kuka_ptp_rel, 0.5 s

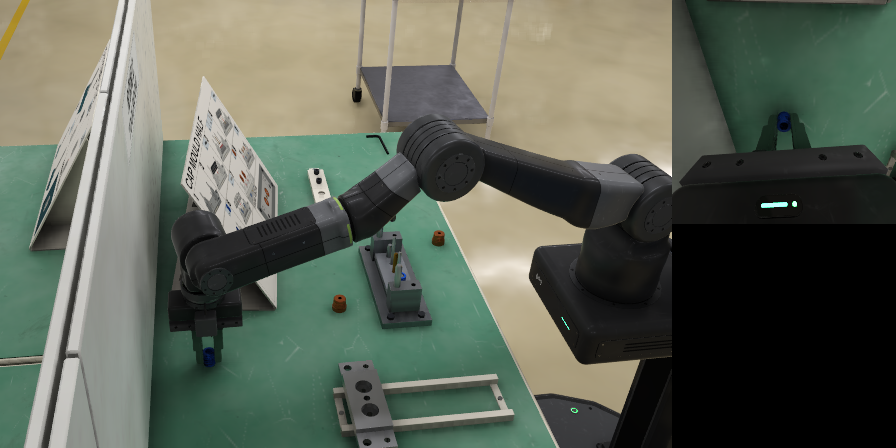R joints -12 77 25 0 79 102, 810 88 26, 0 0 -100, -100 1 0, 18. Torso joints 444. Base. Camera 797 1026 917, -16 -81 -56, -99 17 4

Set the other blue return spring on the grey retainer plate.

PTP_REL {A1 2.51, A2 -14.77, A3 24.78, A4 0.00, A5 -10.20, A6 -2.45}
GRIP(0.0)
